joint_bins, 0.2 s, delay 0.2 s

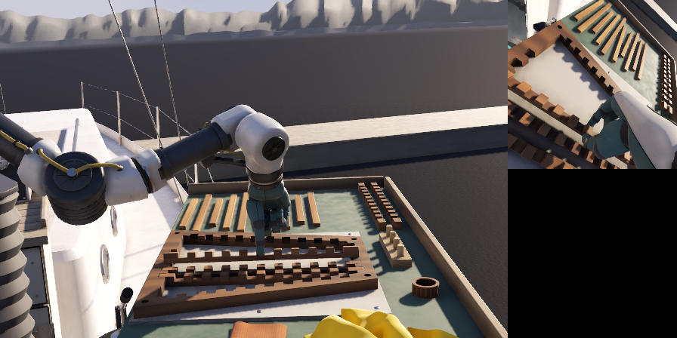R joints 30 49 75 65 -96 -57, 450 -522 46, -14 -18 -97, 63 74 -23, 3, tips 16 34 124, 16 61 125, 6 45 63, -10 43 56, -22 41 51. Torso joints 391. Base. Camera -247 -1427 448, 59 78 -21, 79 -61 -5

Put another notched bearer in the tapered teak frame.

122 136 127 148 140 125 0 128 128 128 128 128 128 128 128 128 128 128 128 128 128 128 128 128 128 128
